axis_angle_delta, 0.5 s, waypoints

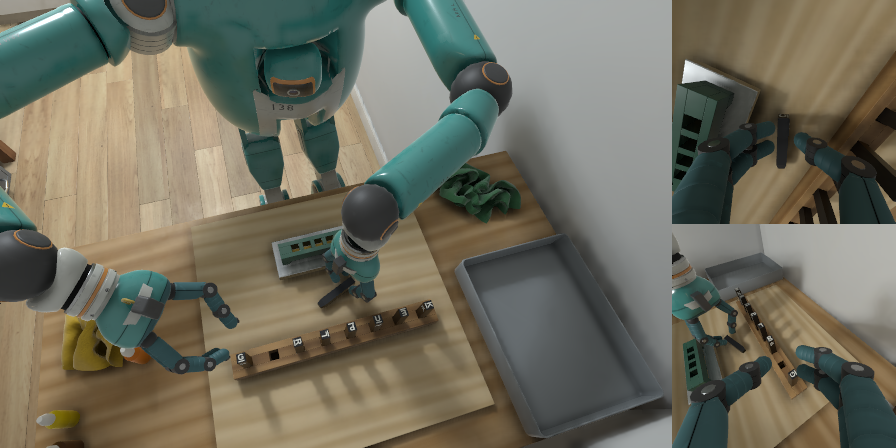R 585 -259 1034, 44 63 -64, 82 -58 -1, 26, tips 0 -22 146, 12 21 146, -12 21 146. L 535 -50 905, 2 -8 -100, 96 29 0, 20, tips 0 20 145, 12 -18 146, -12 -18 146. Base. Camera 722 -161 1551, -42 18 -89, 36 93 3

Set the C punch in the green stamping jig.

right position: 0.0 0.0 0.0; gripper: 2.6; thumb: 0.0 0.0 -0.1; index: 0.0 0.0 0.0; middle: 0.0 0.0 0.0
left position: -0.1 0.0 -1.1; gripper: 2.2; thumb: 0.0 0.1 0.0; index: 0.0 -0.1 0.0; middle: 0.0 -0.1 0.0
